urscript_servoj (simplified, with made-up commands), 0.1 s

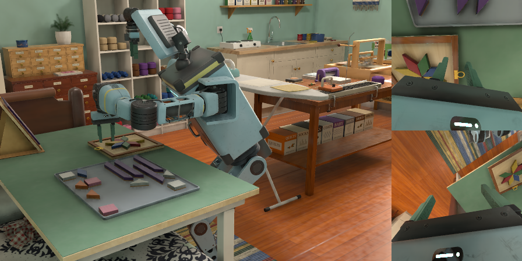R joints 52 128 17 108 140 -110 26, 293 -403 1196, 0 0 -100, 0 100 0, 110. L joints 120 26 -81 99 90 -98 -12, 505 89 903, 0 0 -100, 100 9 0, 41. Torso joints 339. Base. Camera 646 1889 1455, -28 -92 -28, -96 29 -1
right: servoj([0.9010, 2.2327, 0.2948, 1.8841, 2.4358, -1.9116, 0.4540])
right: rq_move(0)
left: servoj([2.0994, 0.4524, -1.4162, 1.7325, 1.5666, -1.7157, -0.2017])
left: rq_move(160)
set_torso([0.339])
set_base([0.000, 0.000, 0.0000])

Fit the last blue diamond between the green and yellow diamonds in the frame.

right: servoj([0.9011, 2.2361, 0.2979, 1.8785, 2.4377, -1.9155, 0.4517])
left: servoj([2.1095, 0.5599, -1.4204, 1.6626, 1.5647, -1.7124, -0.1953])
set_torso([0.337])
set_base([0.000, 0.000, 0.0001])
